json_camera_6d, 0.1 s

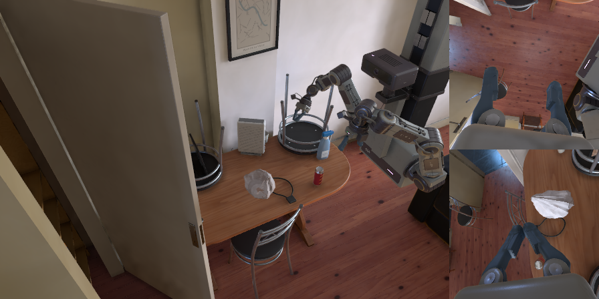R 396 -169 1895, -48 87 11, -50 -37 78, 0. L 492 -17 1331, -3 69 72, 94 -22 25, 72. Base. Camera 2388, -6 -75 -66
{"right": {"position": [0.396, -0.169, 1.895], "rotation": [-0.721, -0.326, -0.612, -0.497, -0.372, 0.784], "gripper": 0.000}, "left": {"position": [0.492, -0.017, 1.331], "rotation": [-0.326, -0.689, 0.648, 0.945, -0.216, 0.246], "gripper": 0.072}, "base": [0.000, 0.000, 0.000]}

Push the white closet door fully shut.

{"right": {"position": [0.396, -0.169, 1.895], "rotation": [-0.721, -0.325, -0.611, -0.497, -0.372, 0.784], "gripper": 0.000}, "left": {"position": [0.492, -0.017, 1.331], "rotation": [-0.326, -0.688, 0.648, 0.945, -0.216, 0.246], "gripper": 0.072}, "base": [0.059, 0.022, -0.010]}
